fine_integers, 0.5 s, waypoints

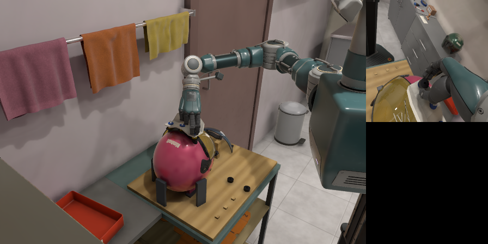R 443 -271 1087, 0 0 -100, -16 99 0, 31, tips 14 24 124, 24 70 125, 6 71 126, -10 43 59, -22 40 53. Base. Camera 308 642 1639, 17 -85 -50, -98 -19 0
44287,-27080,108659,2469,-31308,56,3128,1429,2447,12415,2377,7017,12535,610,7132,12587,-1002,4267,5886,-2213,4030,5271,0,0,0

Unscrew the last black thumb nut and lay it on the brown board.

44090,-26954,108769,-12412,-28924,-91,3156,1440,2387,12418,2375,7024,12533,610,7069,12578,-999,4030,6611,-2159,3925,5875,-5,-7,2
